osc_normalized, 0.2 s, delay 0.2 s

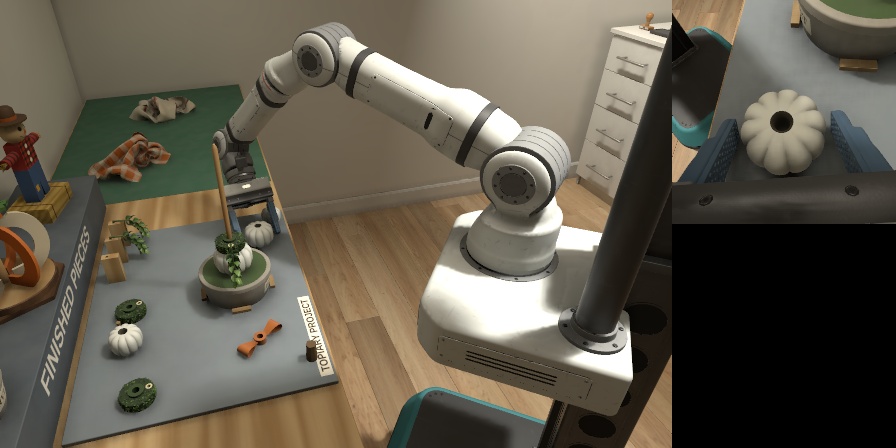R 589 -11 34, -55 49 -68, 66 75 1, 75. Base. Camera 41 760 668, 35 -76 -55, -91 -41 -2

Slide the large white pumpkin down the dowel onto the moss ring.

[0.002, 0.000, -0.003, 0.000, 0.000, 0.000, -0.11, 0.000, 0.000, 0.000]
